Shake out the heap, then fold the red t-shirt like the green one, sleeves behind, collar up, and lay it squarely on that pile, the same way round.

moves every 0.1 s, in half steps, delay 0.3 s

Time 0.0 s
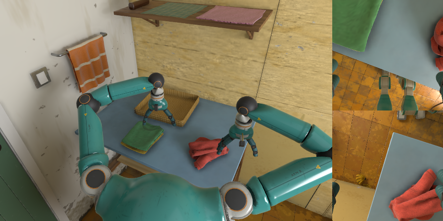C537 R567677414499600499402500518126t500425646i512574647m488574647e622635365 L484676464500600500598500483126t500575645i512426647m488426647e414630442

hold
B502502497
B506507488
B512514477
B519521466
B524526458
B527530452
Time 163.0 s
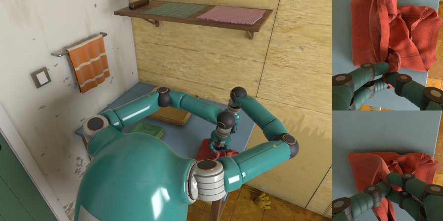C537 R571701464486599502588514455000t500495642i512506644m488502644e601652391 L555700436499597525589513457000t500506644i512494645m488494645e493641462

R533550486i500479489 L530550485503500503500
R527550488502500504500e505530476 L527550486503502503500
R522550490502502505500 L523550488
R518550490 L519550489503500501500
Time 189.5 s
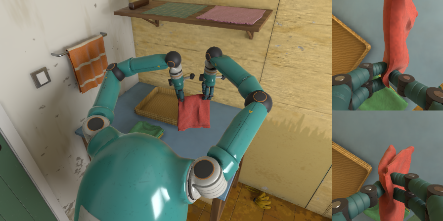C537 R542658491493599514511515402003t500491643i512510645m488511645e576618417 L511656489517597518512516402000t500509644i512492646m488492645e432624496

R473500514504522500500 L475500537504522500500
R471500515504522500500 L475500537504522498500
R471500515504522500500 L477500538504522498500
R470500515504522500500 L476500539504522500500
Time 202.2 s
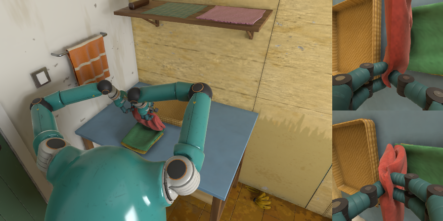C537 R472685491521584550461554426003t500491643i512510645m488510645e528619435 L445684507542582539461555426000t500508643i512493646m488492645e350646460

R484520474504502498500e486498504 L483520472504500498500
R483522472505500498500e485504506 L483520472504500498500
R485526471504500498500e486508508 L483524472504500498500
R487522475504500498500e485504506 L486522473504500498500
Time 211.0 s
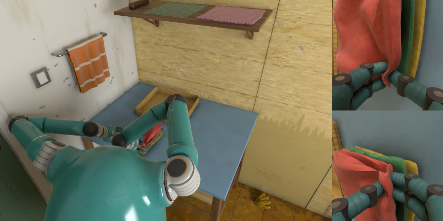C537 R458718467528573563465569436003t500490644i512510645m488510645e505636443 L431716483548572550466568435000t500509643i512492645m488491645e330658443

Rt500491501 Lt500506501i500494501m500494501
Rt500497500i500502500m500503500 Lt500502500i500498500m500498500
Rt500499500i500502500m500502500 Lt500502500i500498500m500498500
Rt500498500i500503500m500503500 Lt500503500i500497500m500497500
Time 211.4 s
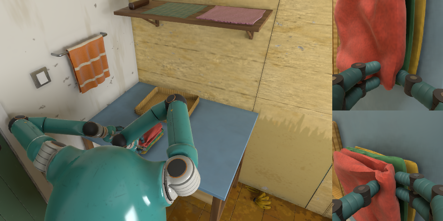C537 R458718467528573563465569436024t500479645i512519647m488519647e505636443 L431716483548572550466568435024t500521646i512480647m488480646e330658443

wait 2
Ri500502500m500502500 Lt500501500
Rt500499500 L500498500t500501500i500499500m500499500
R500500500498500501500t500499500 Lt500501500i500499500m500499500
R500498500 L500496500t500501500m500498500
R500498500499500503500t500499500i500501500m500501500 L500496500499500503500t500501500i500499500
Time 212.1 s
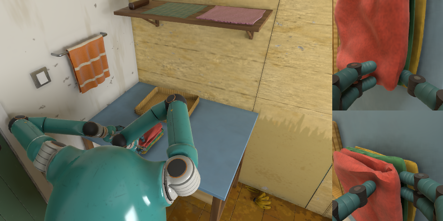C537 R458718467528573563465569436031t500476645i512524647m488524647e505636443 L431716483548572550466568435030t500524646i512477647m488477647e330658443

R499496498499498503500 Lt500501500i500499500
R499496498498498501500t500499500 L499498498498500501500t500501500i500499500m500499500
R499496498496500502500 L497496499496500502500t500501500i500499500
R499496498t500499500i500501500m500501500 L497494499t500501500i500499500m500499500
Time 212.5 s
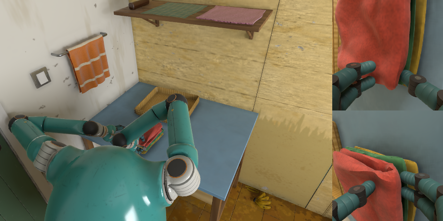C537 R458717467526574562465567435033t500474645i512525647m488524647e506636443 L431715483547572550465568435032t500525646i512476647m488476647e331657443

R498496496496500502500 L498496496496500502500
R495494493495500502500 L497494493495500502500
R494492492493500503500 L493494490493500505500
R495492489493500505500t500499500i500501500 L493494488493502505500t500501500i500499500m500499500
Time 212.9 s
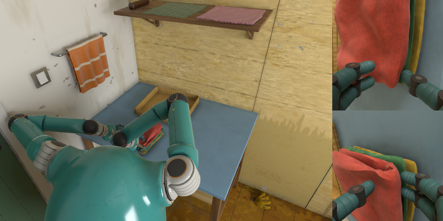C537 R457716466526575560464565433035t500474645i512525647m488525647e507635443 L430714482547574548465566433034t500526646i512475647m488475647e330656444

R492492486493498505500 L492492486493502505500
R492492486491498504500t500499500i500501500m500501500 L492490486492500506500
R493488488491500504500t500499500i500501500m500502500 L493488490492500506500t500501500i500498500m500499500
R495486489492500506500t500499500i500501500 L495486493491500504500i500499500
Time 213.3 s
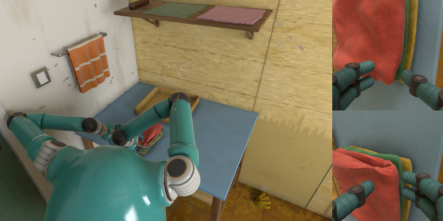C537 R456715464523579556462561430036t500473645i512526647m488526647e509634443 L429713479545578544462561431036t500527646i512474647m488474647e330653443

R497482488492500506500t500496500i500504500m500504500 L494482496490502507500t500504500i500496500m500496500
R499476487491500504500t500499500i500501500m500501500 L494478496488502507500t500501500i500499500m500499500
R501470488491500504500t500493500i500508500m500507500 L492472497488500507500t500508500i500492500m500492500
R503466488492500506500t500499500i500501500m500501500e523476492 L491468500488500507500t500501500i500499500m500499500
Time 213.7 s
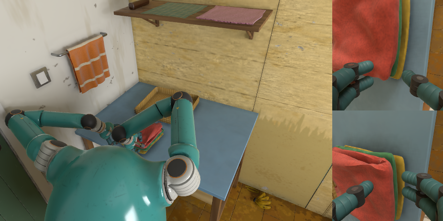C537 R454712461520584551460554426039t500471645i512527647m488528647e511632442 L427710477541583538459554427038t500528646i512473647m488473647e330649443

R507466486492498506500t500491500i500509500m500509500e524472490 L493468503490502507500t500509500i500491500m500491500
R507466486491498504500t500499500i500501500m500501500 L493468505490502507500t500501500i500499500m500499500
R510464487493500503500t500491500i500509500m500509500 L492466506490500507500t500509500i500491500m500491500
R511464486493502505500t500499500i500501500m500501500 L492464506490498507500t500501500i500499500m500499500
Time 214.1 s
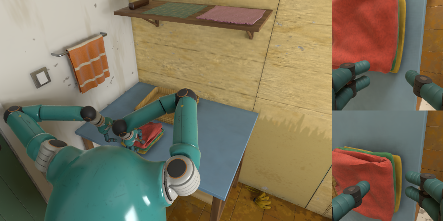C537 R455705458516588545459548422048t500467645i512532647m488532647e516627441 L426703477537588530456545423048t500533646i512468647m488468647e331644444

R512462484493502505500t500491500i500509500m500509500 L491464508491496504500t500509500i500491500m500491500
R516462482493500503500t500499500i500501500m500502500 L489464509491494504500t500501500i500499500m500499500
R520460480493500503500t500491500i500509500m500510500 L485462511492494506500t500509500i500491500m500490500
R520458480493502505500t500499500i500502500m500502500 L486462513492492506500t500501500i500498500m500498500
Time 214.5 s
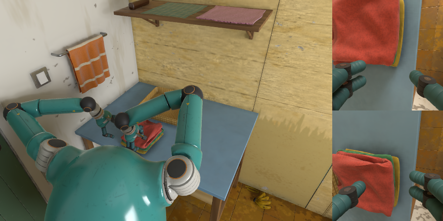C537 R457697455513591540457542420059t500461646i512537647m488537647e522623438 L424695478534591524455537419059t500539646i512463647m488463647e332641444

R523458479493504505500t500491500i500510500m500509500 L484460514491490504500t500510499i500490499m500490499
R525458478493504505500t500498500i500502500m500502500 L485458515491488504500t500502499i500498499m500498499
R527456477495502504500t500490500i500510500m500510500 L483458516492488506500t500510500i500490500m500490500
R527454477495504504500t500492500i500508499m500508499 L484458518493488505500t500508500i500492500m500492500
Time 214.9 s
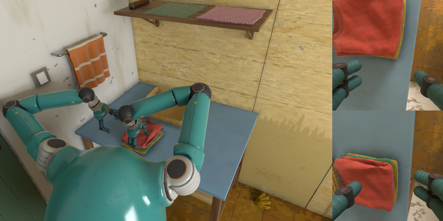C537 R462687450510593535454536419071t500456646i512543647m488544647e530618434 L420687480529594519459530414071t500545646i512457647m488456647e333637444

R521466484 L488468512495490504500
hold
hold
L499502503
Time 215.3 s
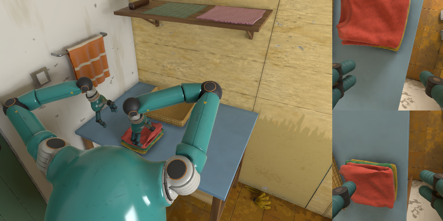C537 R467678446508594532451532419090t500446646i512553647m488553647e537614429 L417678483525596516466524409090t500554646i512447647m488447647e334635445

Rt500501500i500499500m500499500 Lt500499500i500501500m500501500
R499500507498500501500 L505500502
R495502519t500503500i500498500m500498500 L512502503500502500500t500497500e508498509
R491506534496498500500t500505500i500497500m500497500 L521504508499504498500t500495500i500502500m500503500e516500517
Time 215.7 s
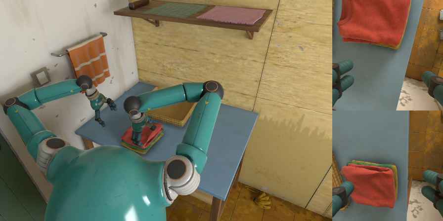C537 R467678446508594532451532419092t500445646i512554646m488554646e537614429 L416678483524596516466524409092t500555645i512446647m488446647e334635446

R488510547494498501500t500500499i500498500m500499500e491512510 L530506513499506498500t500499500i500501500m500501500
R489514555494498501500t500502500i500497500m500497500 L534512513498508501500t500498500i500503500m500503500
R489512559495498502500t500513500i500488501m500488501 L535512515498508501500t500486500i500512500m500512500
R490520557495498502500t500503500i500496500m500495500 L536518517496506502500t500497500i500505500m500505500
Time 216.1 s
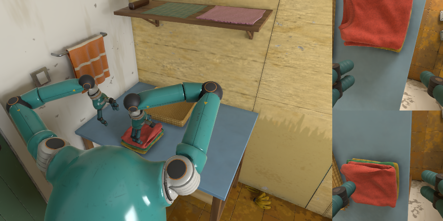C537 R466680452507596528452528417086t500449646i512552646m488552646e536616431 L421679485525596515464523410087t500551645i512448647m488448647e338636449

R491520554495498502500t500503500i500496500m500496500 L534518518496506500500i500502500m500502500
R494522551493498503500t500510499i500490499m500490499 L530520519497506499500t500492500i500508500m500508500
R498526549493498503500t500499500i500499500m500499500 L529524520498504501500t500501500i500501500m500501500
R500526546495498502500t500502500i500496500m500496500 L529526520496504502500t500499500i500504500m500504500
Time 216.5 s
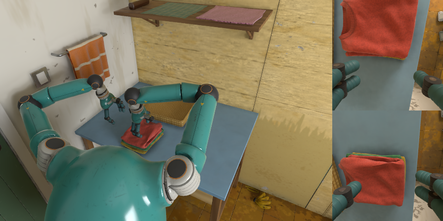C537 R463684465506597524453524415075t500454646i512546647m488545647e533621434 L429682488525596511459521411075t500546646i512454647m488454647e345639456

R501528543495498502500i500501500m500502500 L527526521495504502500i500498500m500498500
R504528540493500503500t500498500i500503500m500503500 L523528523495502502500m500498500
R507530536493500503500t500498500 L521528523496502502500
R513530534493500503500 L518530525495502502500
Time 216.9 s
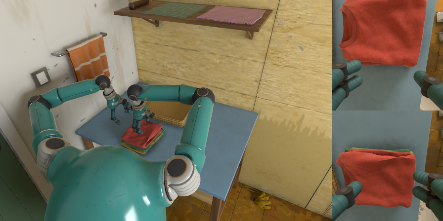C537 R463689475504598519454518413068t500457646i512541647m488541647e531627437 L435688493525597507455517412070t500545646i512457647m488458647e352643461

R516534532493500503500 L518532527495502502500
R516538532493500505500 L517538530493500503500
R518542531493500505500 L518542531493500505500
R517546528493500505500 L517546528493500505500
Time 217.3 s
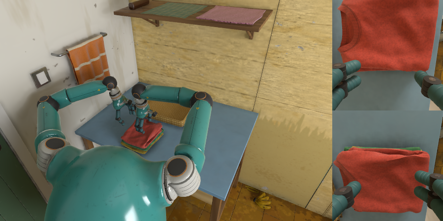C537 R466696482502599512453512412072t500455646i512544647m488544647e530633439 L439694498523597502454513412072t500545646i512456647m488456647e359647465

R511548521493500505500 L513548520493500505500
R507548512495500502500 L506550513495500502500
R502546505496500502500 L502548505496500502500
R499540503 L501540502
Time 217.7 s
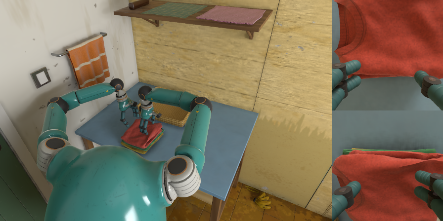C537 R469707488498600507453505412072t500455646i512544647m488544647e531641440 L442705504519598496453506412072t500545646i512456647m488456647e367652468

R501530502 L501528502
R502516499 L500516500
R500506500
hold
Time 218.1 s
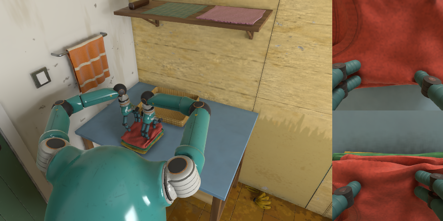C537 R469715489497600505453503412072t500455646i512544647m488544647e530646440 L443713505519598494453504412072t500545646i512456647m488456647e369656468

Lt500501500
Rt500499500
hold
R500502500 L500502500
hold
L502502499m500499500
R500502500 L502502499
R500504500
L500504500
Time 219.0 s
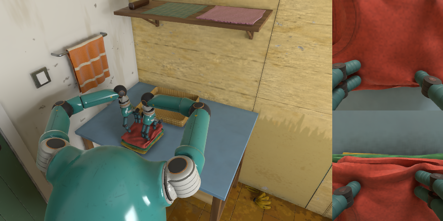C537 R469716489497600505453503412073t500455646i512544647m488544647e530646440 L443714505519598494453504412072t500545646i512456647m488456647e369657468

hold
Lt500501499
R500502500
hold
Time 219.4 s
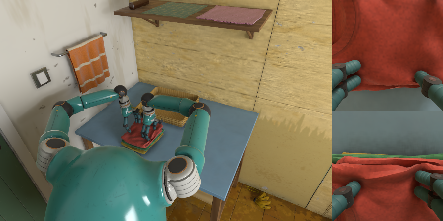C537 R469717489497600505453503412073t500455646i512544647m488544647e530646440 L443715505519598494453504412072t500545646i512456647m488456647e369657468

hold
R500502500
hold
Lt500500501
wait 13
Lt500499500
hold
Ri500501500
hold
hold
Lt500501500
R500502500 L501504502
R500506500 L500508500
R500510500 L500510500
R500510500 L500510500
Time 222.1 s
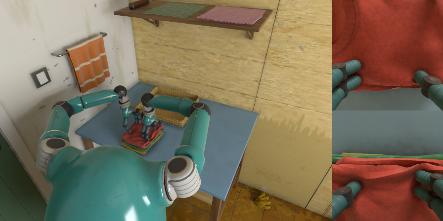C537 R469717489497600505453503412073t500455646i512545646m488544647e530646440 L443715505519598494453504412072t500545646i512456647m488456647e369657468

L500510500i500499500
R501506502
Lm500498500
Lt500501500
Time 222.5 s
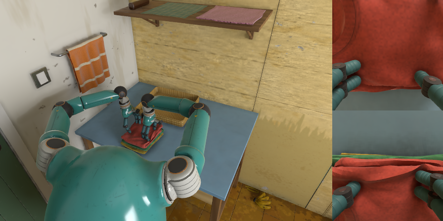C537 R469718489497600505453503412073t500454645i512544646m488544647e530647440 L443716505519598495453504412072t500545646i512456647m488456647e369658468

Rm500501500
Ri500500501
hold
Lm500499500
R500502500 L500504500t500502500
R500494500 L500496500
R500484500i500501500 L500484500
R501470502 L500470500
R500460500 L500460500
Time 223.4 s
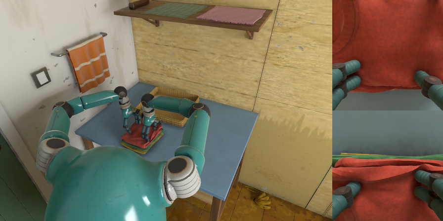C537 R469717489497600505453503412073t500454645i512544647m488544646e530647440 L443715505519598494453504412073t500545645i512456647m488455646e369658468

R501456497i500500499 L500456500t500499500m500501500
R500456496t500497500i500502499m500503500 L497458499t500502500i500497500m500498500
R499460487502500499500 L493460494502498499500
R499464478505500496500t500494500i500506500m500506500 L487462490504498498500t500505500i500494500m500494500
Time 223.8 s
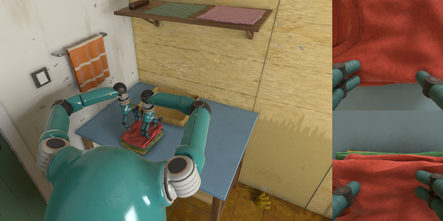C537 R469709489497600505453503412074t500454646i512545647m488545647e530643440 L443707505519598494453504412074t500547645i512456647m488455646e369654468

R499466468505500496500 L482464484505500498500t500505500i500495500
R498466461507500497500t500495500i500505500m500505500 L479466481505500496500t500505500i500495500m500495500
R497468458507500497500t500494500i500507500m500506500 L476466480505500496500t500506500i500494500m500494500
R497468458507500495500t500496500i500505500m500504500 L474470481505500496500t500504500i500496500m500496500
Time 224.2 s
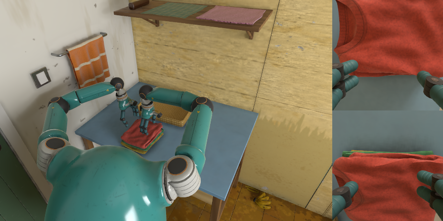C537 R469701484499600508453506412083t500449646i512549647m488549647e533637438 L440699503520598497454507411083t500550645i512451647m488451647e364650467

R496470460507500495500t500493500i500507500m500507500 L476470480505500498500t500507500i500493500m500493500
R497470462505500496500t500497500i500503500m500503500 L479472481505498498500t500503500i500497500m500497500
R499470463505500496500t500493500i500506500m500507500 L479472483t500507500i500493500m500493500
R499472463505502498500t500497500i500503500m500503500 L477472482504498498500t500503500i500497500m500497500
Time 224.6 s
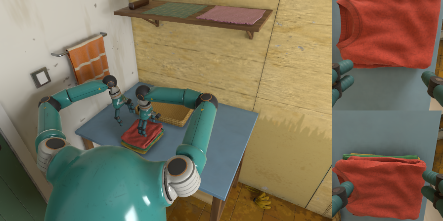C537 R469694476502599514453513413094t500444646i512555647m488555647e536631436 L435692498523597502455512412094t500556645i512445647m488445647e356646463

R497472464505502498500t500493500i500507500m500507500 L477472482504498498500t500507500i500493500m500493500
R498472461505500498500t500497500i500504500m500503500 L477474482504496498500t500503500i500497500m500497500
R498474461505500498500t500494500i500506500m500506500 L477476482504496498500t500506500i500494500m500494500
R498474461505502498500t500497500 L476476480504496498500
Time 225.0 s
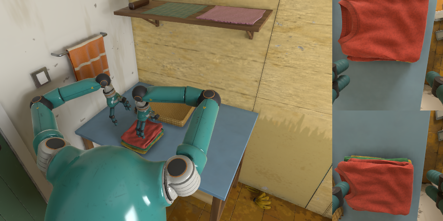C537 R468687468504598519453518414105t500438646i512560647m488560647e537626434 L430686494524597506456516412105t500562646i512440647m488440647e350643460

R498474461507502497500t500495500i500506500m500506500 L476476480504496498500t500506500i500494500m500494500
R498474460507502497500i500504500e501470487 L476476480504494498500t500503500
R498476460506502499500t500495500i500505500m500505500e501470487 L475478478504494500500t500504500i500495500m500495500e474476474
R499478459506500499500t500496500 L475478478504494500500t500504500m500496500e474480474
